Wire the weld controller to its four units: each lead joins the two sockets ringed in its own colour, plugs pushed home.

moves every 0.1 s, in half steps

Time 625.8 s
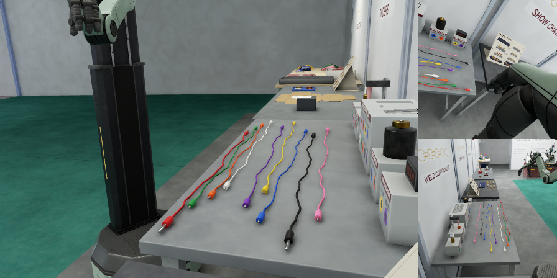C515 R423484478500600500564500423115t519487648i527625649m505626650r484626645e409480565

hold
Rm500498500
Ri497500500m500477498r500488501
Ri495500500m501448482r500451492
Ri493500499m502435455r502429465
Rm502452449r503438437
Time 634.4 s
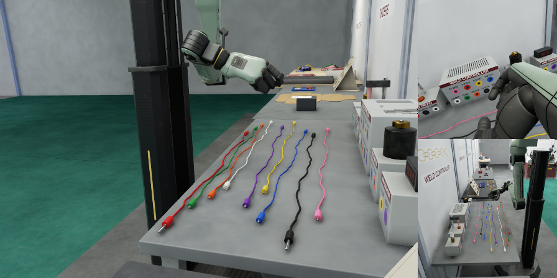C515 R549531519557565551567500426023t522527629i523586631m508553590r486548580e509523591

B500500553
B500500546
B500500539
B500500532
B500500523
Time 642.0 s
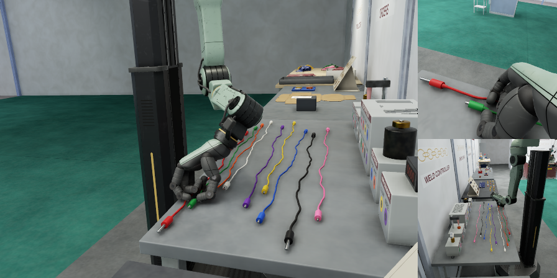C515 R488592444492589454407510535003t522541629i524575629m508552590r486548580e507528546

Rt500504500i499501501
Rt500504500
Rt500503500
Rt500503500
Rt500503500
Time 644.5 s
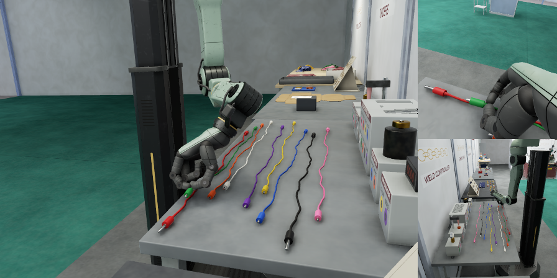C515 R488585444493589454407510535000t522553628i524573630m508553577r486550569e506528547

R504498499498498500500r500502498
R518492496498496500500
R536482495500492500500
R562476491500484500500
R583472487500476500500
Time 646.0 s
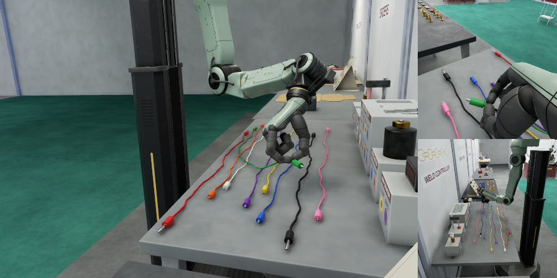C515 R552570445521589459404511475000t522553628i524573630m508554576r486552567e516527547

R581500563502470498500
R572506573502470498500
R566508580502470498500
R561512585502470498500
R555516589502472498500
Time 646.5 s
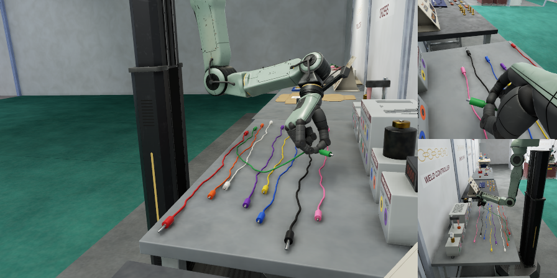C515 R572571466532589467414512450000t522553628i524573630m508554576r486552567e511528556

R549516590502472498500
R548518592502472500500
R546518593502472500500
R544518593504472499500
R542520593504472499500
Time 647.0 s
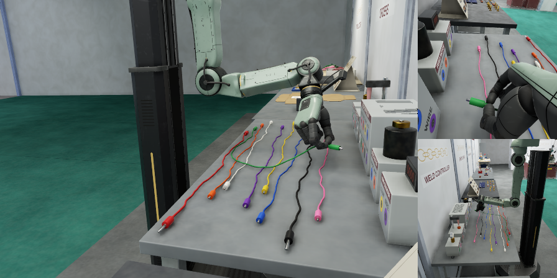C515 R586575491539589477430512430000t522553628i524573630m508554576r486552567e504529562

R544520593504472499500
R543520591504472499500
R547518590502472500500
R551520587502470500500
R552520573504474499500
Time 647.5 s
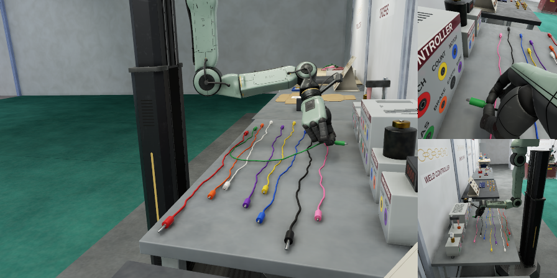C515 R600580517543590489451512414000t522553628i524573630m508554576r486552567e501529562

R552520553504480499500
R547516529502486500500
R535512509502492500500
R518506500
hold
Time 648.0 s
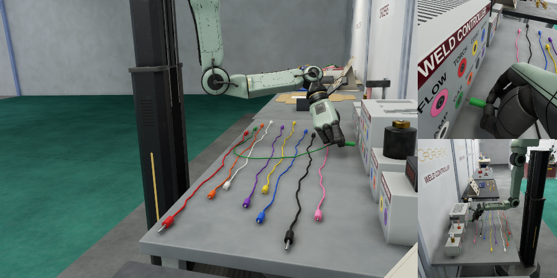C515 R610584524544590495461514409000t522553628i524573630m508554576r486552567e508529561

hold
hold
hold
R502500500499498496500t501505497i501495498
R504500501498496492500
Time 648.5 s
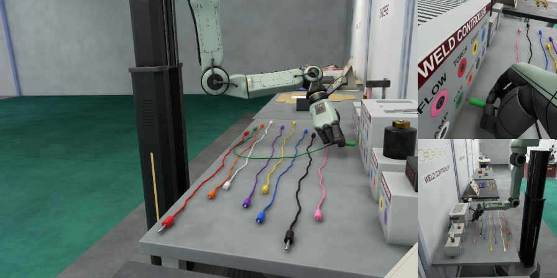C515 R610584524545589495462514409000t522553628i524573630m508554576r486552567e507529561

R506500501498494490500
R506500501496494491500
R506500501496494491500
R506500501498494492500
R508500498
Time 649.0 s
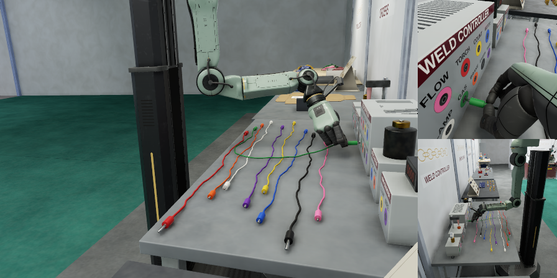C515 R613584525553585496468515406000t522553628i524573630m508554576r486552567e503529562

R511500496500500498500
R513502495
R513502495
R513502495
R516498497
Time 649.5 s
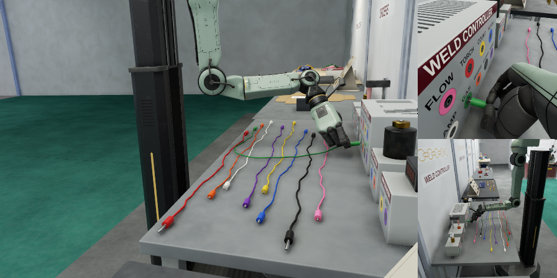C515 R614585524553585495468515406000t522553627i524573630m508554576r486552567e505529562

R518496496
R522496496
R523496495
R525496495
R526496499
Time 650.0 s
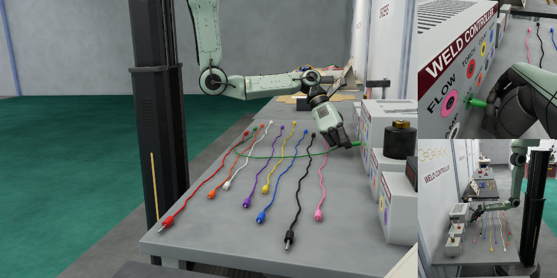C515 R615585523553585495467515407000t521554627i524574630m508554576r486552567e507529561

R524494499
R520496500
R514500499
hold
hold
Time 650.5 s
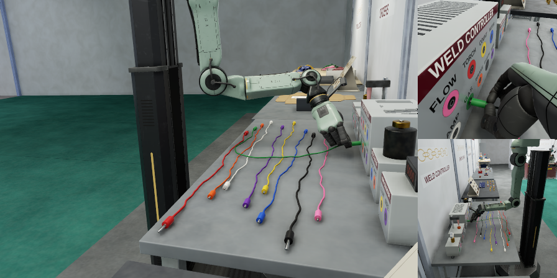C515 R615584523553585495467515407000t521554626i524574630m508554576r486552567e506529561

hold
hold
hold
R506500501t502506498i501492497
R503498504t502507497i501491496
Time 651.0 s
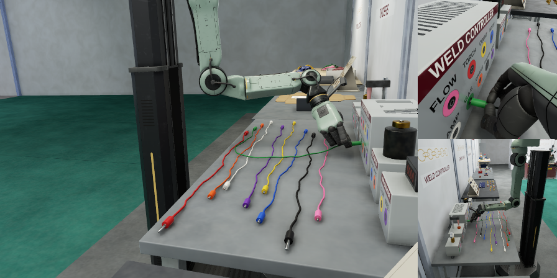C515 R615584524553584495468515407000t522553627i524574630m508554576r486552567e506529562

hold
R508500498
R512500498
R516498497
R520498496
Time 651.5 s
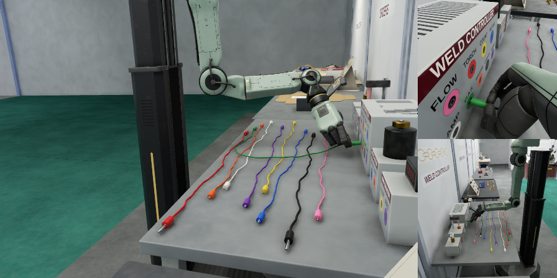C515 R615584524553585495468515407000t522553627i524574630m508554576r486552567e506529561

R523498495
R525498495
R529496494
R530496496
R530496498
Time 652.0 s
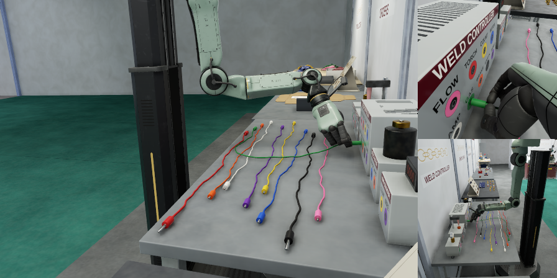C515 R616584523553585495467515407000t521553627i524574629m508554576r486552567e507529561

R527496494
R527496490
R527500492
R527502494
R522502496
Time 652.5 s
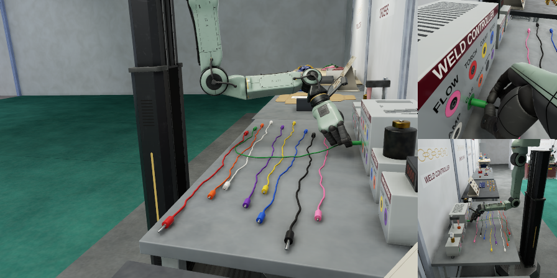C515 R616584523553585495467515407000t521553627i524574629m508554576r486552567e507529561

R516500497
R514500497
hold
hold
R508502500t503509496i502489496
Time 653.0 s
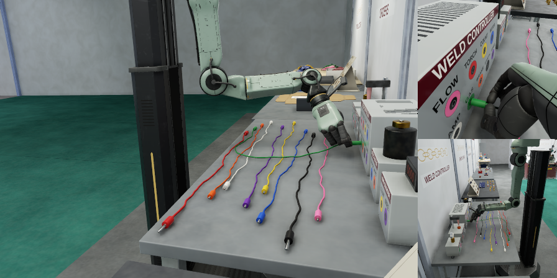C515 R616584523553585495467515407000t521553627i524574629m508554576r486552567e507529561

R502502502
R505502503t502509495
R509504502
R512502500t502510494
R516500497
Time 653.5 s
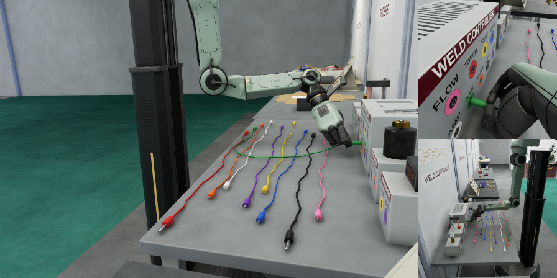C515 R616584524553585495468515407000t522553627i524574630m508554576r486552567e506529561

R520500496
R523500493
R527500492
R529498492
R531496493
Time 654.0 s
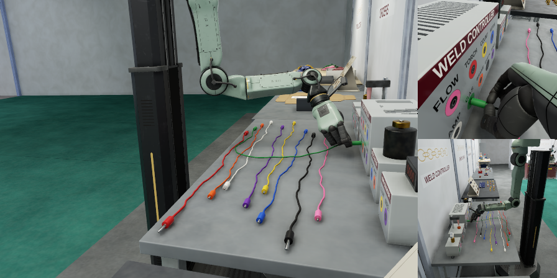C515 R616584524553585495467515407000t522553627i524574630m508554576r486552567e507529561

R532496495
R531496492
R528496488
R529498490
R529500494
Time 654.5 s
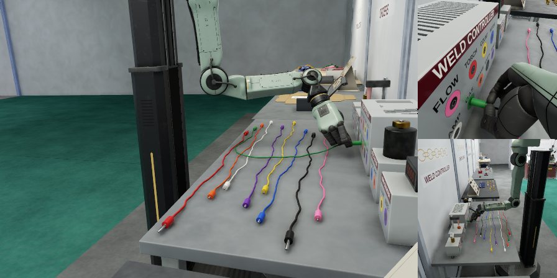C515 R616584524553585495467515407000t521553627i524574629m508554576r486552567e507529561

R523500495
R516500497
R516500497
R516500497
hold
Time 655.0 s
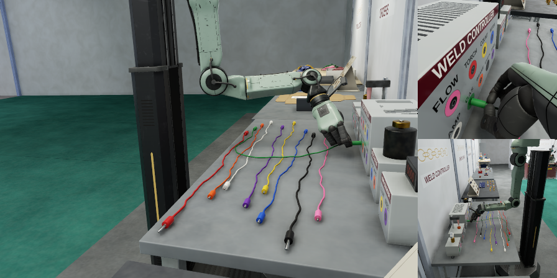C515 R616584524553585495467515407000t521553627i524574629m508554576r486552567e507529561

R516500497
R514500499500498500500t502508496i501492497
R508500500t501503499i501497499
R500500500t500499500i500501500
hold
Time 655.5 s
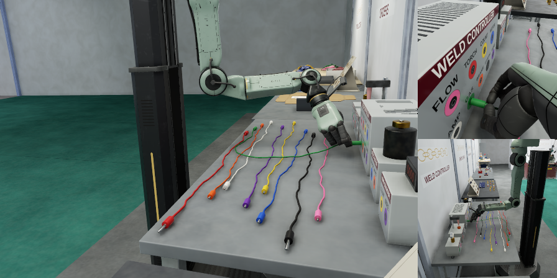C515 R616584524553584495468515406000t522553628i524574629m508554576r486552567e506529562

Rt500498500
Ri500502500
R500500500t500496500i499504500
Rt500490500i499509500m500499504r500498504
Rt500487501i499507501m500499507r500498506
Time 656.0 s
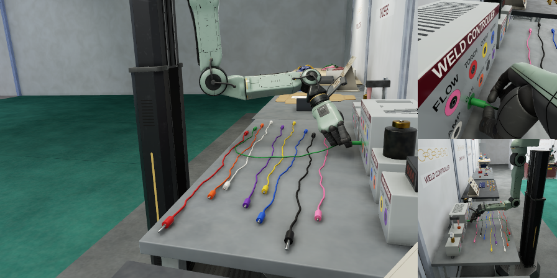C515 R616584524553584495468515406002t522546628i523580629m508553578r486551569e506529562

Rt500488501i499503501m500501508r500499507
Rt500503501i500497501m500500510r500498509
Rt500505500i500496500r500498507
Rt501504500i501495500m500499505
Rt501501500i501495500
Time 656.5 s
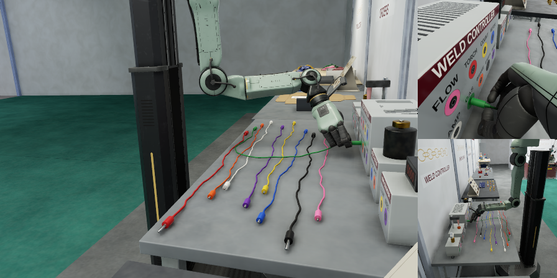C515 R616584524553585495468515406002t522544628i523578630m508553589r486548579e506529562

Rt500497500
Ri500495500
Rt500501500i500495500
Ri499500500
Rt500503500i500502500
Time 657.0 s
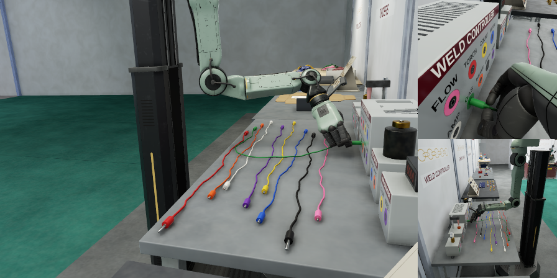C515 R615584524553585495468515406000t522544629i524573631m508553589r486548579e506529562

Rt500503500
Rt500503500i500501500
Rt500503500
Rt500503500
Rt500503500
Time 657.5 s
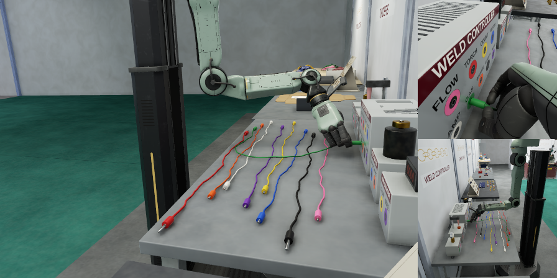C515 R616584524553585495468515406000t522548629i524575631m508553589r486548579e506529562

Rt500503500
Rt500499499i500498499
Rt501502498i501495498m500500498r500500498
Rt501505496i501491497m500499496r500500496
Rt501508496i501491496
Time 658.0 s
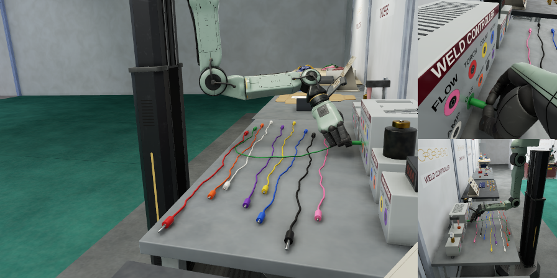C515 R615584524553585495468515406000t523550627i524571629m508552587r486548577e506529562

Rt501504498i501495498m500500496r500500496
Rt500502499i500497499m500500496r500500497
R500498502i500498499m500500496r500500497
R503496504m500500496r500501497
R506498501m500500496r500501497
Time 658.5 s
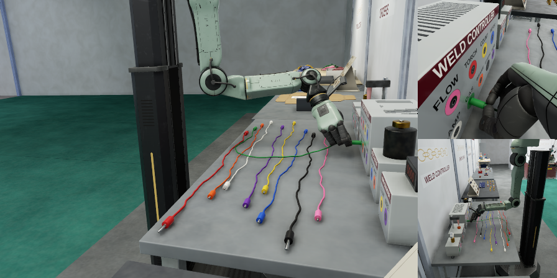C515 R616584524553585495468515406000t523550627i524571630m508552581r486549572e506529562

R510498498i500497499m500500496r500501497
R514498497t501503499i501496499r500501497
R518498496t501504498i501495498m500501498
R520498496t501505498i501494498m500501498r500501498
R524496497t501506497i501493497m500502498r500502499
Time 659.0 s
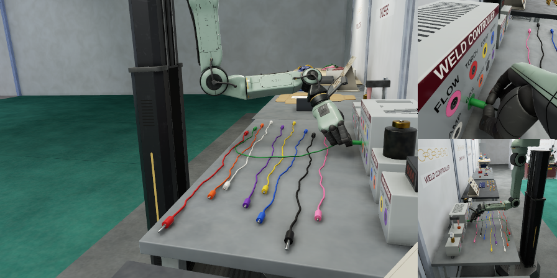C515 R616584524553585495467515407000t522551627i524571629m508553576r486550568e507529561

R524496499i501492497
Rt501507497
R524496497
R520496496
R514498499
R508498500
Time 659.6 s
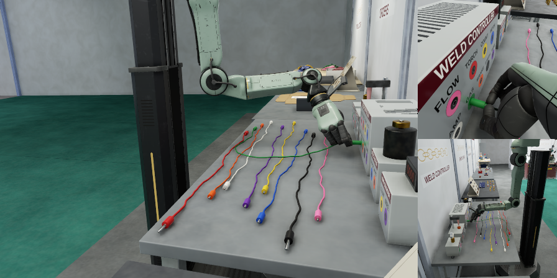C515 R616583524553585495467515407000t522551627i524572630m508554576r486552568e507529561

hold
hold
R504500499
R500500500t501500498i501495498m500499504r500498503
Rt500490502i500502500m500498509r500497508
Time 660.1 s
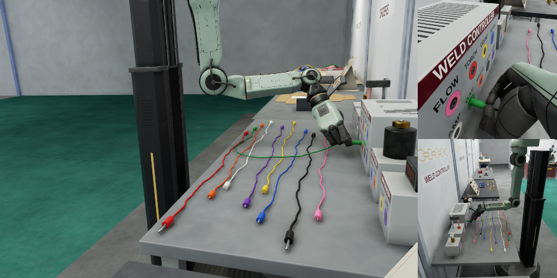C515 R616583524553584495468515406000t523550627i524571630m508553578r486551569e506529562

Rt500485503i500505501m500499508r500498507
Rt499486502i499506501m500499509r500499507
Ri499506501m500500507r500499506
Ri499502500
R498498498
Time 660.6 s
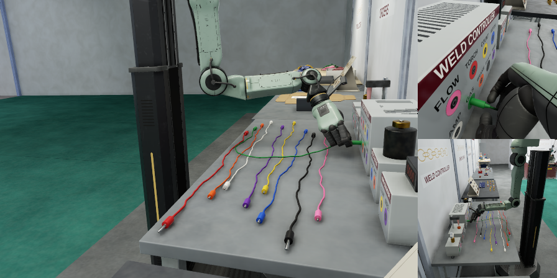C515 R616583524553584495468515406010t522536629i523578631m508552590r486548580e506529562

R490488500
R479480498500502500500
R463474481498508500500
R449474462498514502500
R441482443498520502500
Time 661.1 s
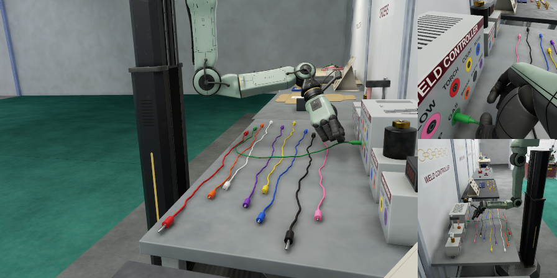C515 R606577518552585491461514409010t522536629i523578631m508552590r486548580e501529562

R438494427498526502500
R438500419498526502500
R440502417498526502500
R440504417497528505500
R442504416497528505500
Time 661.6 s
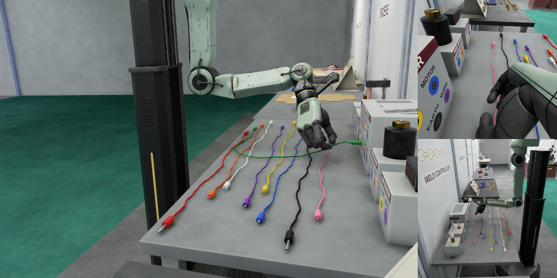C515 R589577495546586478440512421010t522536629i523578631m508552590r486548580e497529564

R442502416496526503500
R442502416497526505500
R444502416499526504500
R445504413499526504500
R445504411497528505500
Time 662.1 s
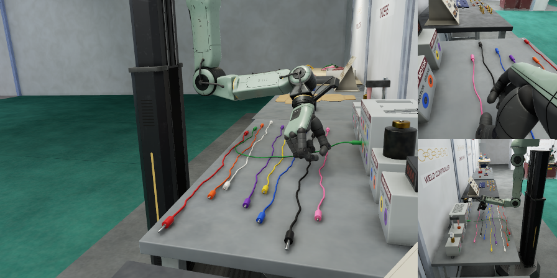C515 R573578471537587468423510437010t522536629i523578631m508552590r486548580e502529562

R445506411497528505500
R445506413499526504500
R447506413499526504500
R447508411499528504500
R447508411499528504500
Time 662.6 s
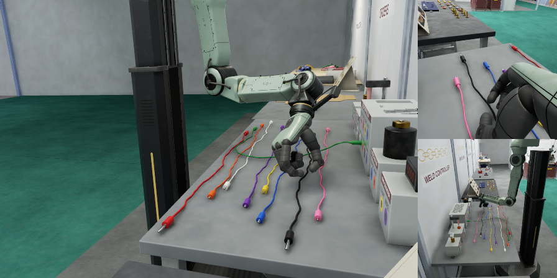C515 R557580447525588460409507459010t522536629i523578631m508552590r486548580e512528553

R447508411499526504500
R447506411499526504500
R445504413499528504500
R445502413501528504500
R448502417501524504500
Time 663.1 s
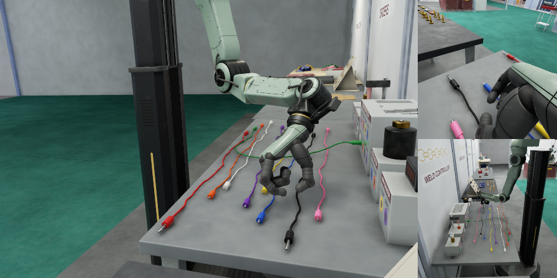C515 R541582423512589455402504482010t522536629i523578631m508552590r486548580e520524534

R451504422500522502500
R465508440500516502500
R482510461500510502500
R494508483
R499502494
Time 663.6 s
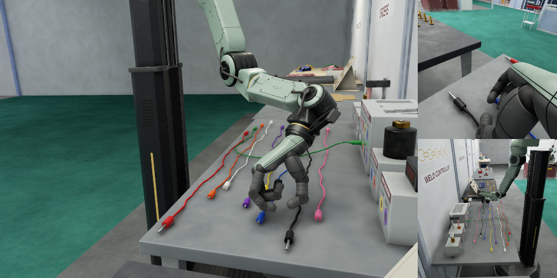C515 R534584411506589455400503493010t522536629i523578631m508552590r486548580e524517519

hold
hold
hold
hold
R502500500
R502500502
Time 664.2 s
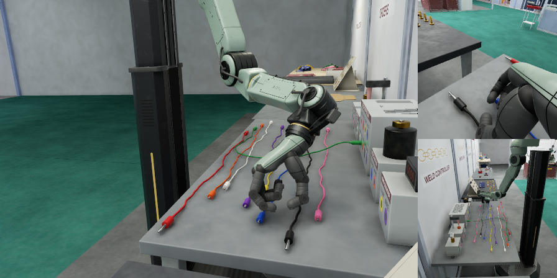C515 R535584411506589455400503493010t522536629i523578631m508552590r486548580e524517519

hold
hold
hold
R503502485
R504504471500502500500
R506508460500504500500
